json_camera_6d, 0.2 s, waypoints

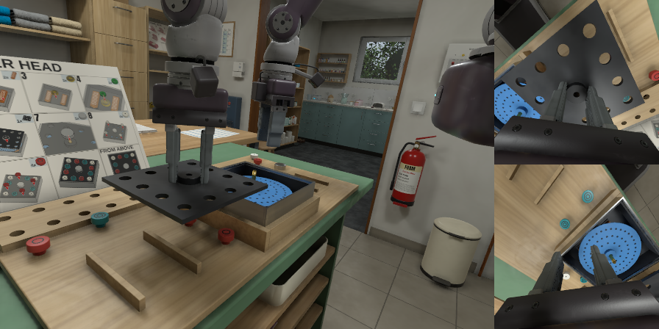R 47 -58 612, -11 95 28, 31 30 -90, 47. L -85 12 411, -9 96 28, -99 -5 -16, 33. Base. Camera 262, 9 -95 -28
{"right": {"position": [0.047, -0.058, 0.612], "rotation": [0.944, 0.010, 0.331, 0.313, 0.301, -0.901], "gripper": 0.047}, "left": {"position": [-0.085, 0.012, 0.411], "rotation": [0.137, 0.292, -0.946, -0.986, -0.046, -0.158], "gripper": 0.033}, "base": [0.000, 0.000, 0.000]}

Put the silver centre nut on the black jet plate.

{"right": {"position": [0.062, -0.057, 0.673], "rotation": [0.884, -0.046, 0.465, 0.456, 0.303, -0.837], "gripper": 0.047}, "left": {"position": [-0.054, -0.015, 0.462], "rotation": [0.136, 0.298, -0.945, -0.987, -0.038, -0.154], "gripper": 0.021}, "base": [0.000, 0.000, 0.000]}
